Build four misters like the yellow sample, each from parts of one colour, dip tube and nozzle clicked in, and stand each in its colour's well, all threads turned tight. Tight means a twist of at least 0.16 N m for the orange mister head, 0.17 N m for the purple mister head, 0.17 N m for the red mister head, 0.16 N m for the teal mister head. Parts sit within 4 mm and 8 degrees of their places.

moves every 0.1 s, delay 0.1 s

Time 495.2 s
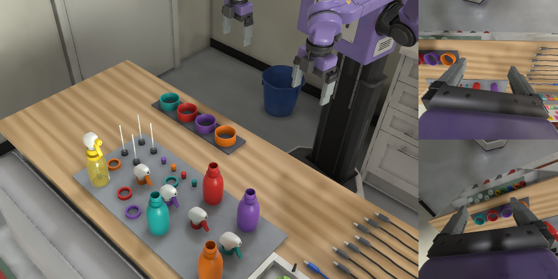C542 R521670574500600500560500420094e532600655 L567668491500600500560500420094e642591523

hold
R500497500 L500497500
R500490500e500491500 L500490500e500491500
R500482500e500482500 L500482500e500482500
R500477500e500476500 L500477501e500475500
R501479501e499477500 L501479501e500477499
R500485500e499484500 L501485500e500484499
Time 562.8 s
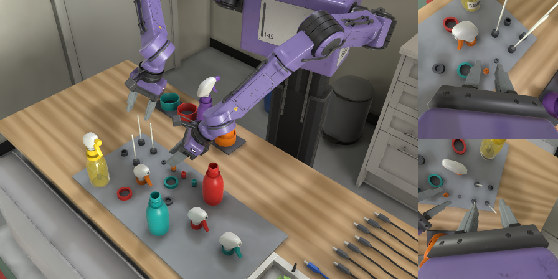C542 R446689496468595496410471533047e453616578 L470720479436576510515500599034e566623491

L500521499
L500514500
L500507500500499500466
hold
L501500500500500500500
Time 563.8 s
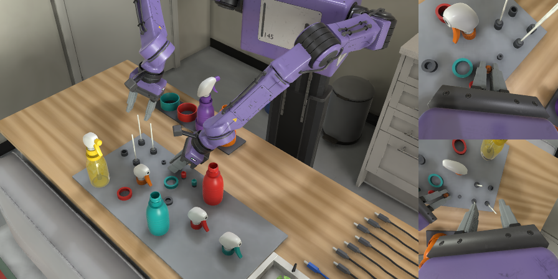C542 R446690495469595496409471529047e453616577 L470726479436576510515500599014e566627489

R502513475508476494500 L512454501503505507500
R503516469509470492500 L518443501505507510500
R503517466508467491500 L523437502506509512500
R503518466507465490500 L526433503506510513500
R503519467506465490500 L527432503506510513500
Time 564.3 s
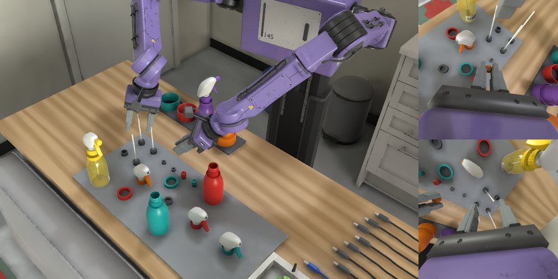C542 R447697483481598498403481486047e457623564 L477703480428567520524497597014e585614479

R503520468505465491500 L527432504506509513500
R502522471504466491500 L527433503506509513500
R502521476503470492500 L527433503505509513500e553489491
R502518483501476493500 L528433503505509514500e551492494
R502514490500484496500 L527435503505508513500e548494497
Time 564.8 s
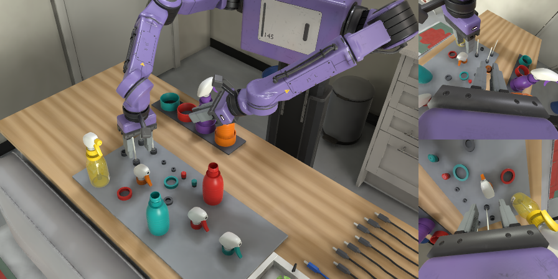C542 R448705470495600500419496441047e465633551 L488676481421551534536495593014e604607475

R501510495500489497500 L526438503505507513500e542495500
R500506498 L522447503504506511500e534497501
R499503500500497499500 L518457502504505509500e526499501
L511474500
L505488500501502502500
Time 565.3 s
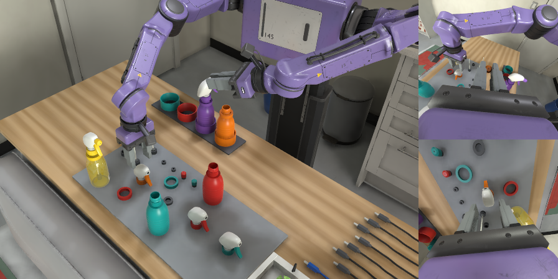C542 R448710468500600500431500428047e468639548 L500648482417532545547497588014e624605474

hold
hold
R500500500
R500502500
R500515500
